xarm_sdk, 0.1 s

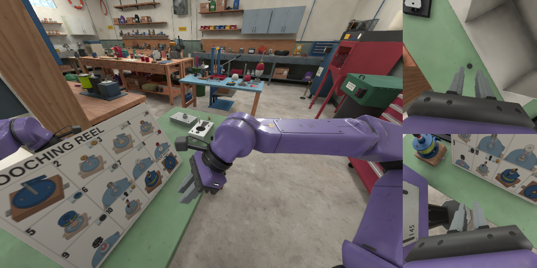R 333 -28 162, -1 58 -81, 100 1 0, 18. L 584 312 87, 8 -42 -91, -98 -19 0, 28. Base. Camera 135 -22 495, 79 -20 -58, -25 -97 0
right.set_servo_cartesian([332.9, -27.6, 162.4, -179.8, -35.8, 90.5])
right.set_gripper_position(166)
left.set_servo_cartesian([584.0, 311.6, 87.3, -179.9, -25.1, -79.2])
left.set_gripper_position(252)
base.move(0.0, 0.0, 0.0)

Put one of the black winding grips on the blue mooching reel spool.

right.set_servo_cartesian([332.9, -27.8, 162.1, -179.8, -35.7, 90.5])
left.set_servo_cartesian([586.3, 301.3, 66.9, -180.0, -25.1, -79.4])
left.set_gripper_position(189)
base.move(-0.1, 0.0, 0.0)
